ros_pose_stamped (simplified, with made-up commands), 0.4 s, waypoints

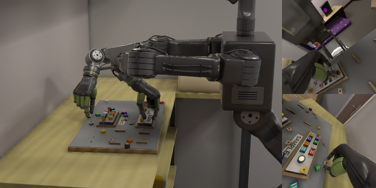R 604 -28 42, 0 0 -100, 18 98 0, 12, tips 16 28 125, 16 66 126, 6 43 74, -10 40 66, -21 39 59. L 361 39 55, 0 -1 -100, 100 1 0, 8, tips 15 -31 124, 15 -63 126, 7 -45 65, -10 -42 58, -22 -41 53. Base. Camera 174 1693 581, 13 -96 -26, -99 -13 0
right_pose: {position: {x: 0.6043, y: -0.0280, z: 0.0424}, orientation: {x: -0.089, y: -0.996, z: 0.000, w: 0.001}}
right_gripper: {position: 0.0122}
right_thumb: {thumb_x: 0.0156, thumb_y: 0.0275, thumb_z: 0.1246}
right_index: {index_x: 0.0156, index_y: 0.0662, index_z: 0.1256}
right_middle: {middle_x: 0.0059, middle_y: 0.0431, middle_z: 0.0741}
right_ring: {ring_x: -0.0098, ring_y: 0.0401, ring_z: 0.0660}
right_little: {little_x: -0.0211, little_y: 0.0393, little_z: 0.0591}
left_pose: {position: {x: 0.3607, y: 0.0391, z: 0.0551}, orientation: {x: 0.705, y: 0.709, z: -0.002, w: 0.003}}
left_gripper: {position: 0.0082}
left_thumb: {thumb_x: 0.0150, thumb_y: -0.0306, thumb_z: 0.1243}
left_index: {index_x: 0.0154, index_y: -0.0629, index_z: 0.1259}
left_middle: {middle_x: 0.0068, middle_y: -0.0447, middle_z: 0.0651}
left_ring: {ring_x: -0.0097, ring_y: -0.0419, ring_z: 0.0582}
left_little: {little_x: -0.0220, little_y: -0.0409, little_z: 0.0532}
base: {forward: 0.0000, left: 0.0000, turn_left: 0.000}

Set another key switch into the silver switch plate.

right_pose: {position: {x: 0.6043, y: -0.0275, z: 0.0336}, orientation: {x: -0.089, y: -0.996, z: 0.000, w: 0.001}}
right_gripper: {position: 0.0012}
right_thumb: {thumb_x: 0.0146, thumb_y: 0.0356, thumb_z: 0.1247}
right_index: {index_x: 0.0157, index_y: 0.0582, index_z: 0.1257}
right_middle: {middle_x: 0.0057, middle_y: 0.0430, middle_z: 0.0738}
right_ring: {ring_x: -0.0099, ring_y: 0.0401, ring_z: 0.0653}
right_little: {little_x: -0.0208, little_y: 0.0393, little_z: 0.0591}
left_pose: {position: {x: 0.3444, y: 0.0391, z: 0.0625}, orientation: {x: 0.705, y: 0.708, z: 0.026, w: -0.025}}
left_gripper: {position: 0.0080}
left_thumb: {thumb_x: 0.0149, thumb_y: -0.0292, thumb_z: 0.1245}
left_index: {index_x: 0.0155, index_y: -0.0637, index_z: 0.1259}
left_middle: {middle_x: 0.0068, middle_y: -0.0422, middle_z: 0.0711}
left_ring: {ring_x: -0.0096, ring_y: -0.0412, ring_z: 0.0641}
left_little: {little_x: -0.0209, little_y: -0.0390, little_z: 0.0570}
base: {forward: 0.0000, left: -0.0001, turn_left: 0.000}
